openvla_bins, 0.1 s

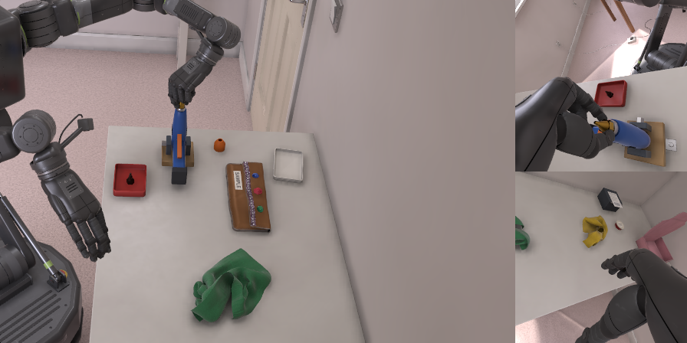R -333 117 1336, -13 74 66, 77 50 -40, 96, tips 15 -12 123, 21 106 124, 4 106 125, -13 107 122, -28 104 102. L -204 -185 1864, -13 74 66, 78 -34 53, 5, tips 16 -33 124, 15 -61 126, 7 -45 62, -10 -42 56, -22 -42 51. Base. Camera 1316, 13 -74 -66

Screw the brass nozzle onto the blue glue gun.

128 128 128 128 128 128 255 128 128 128 128 128 128 128 128 128 128 128 128 128 128 128 128 128 128 122 159 156 0 128 128 128 128 128 128 128 128 128 128 128 128 128 128 128 128 128 128
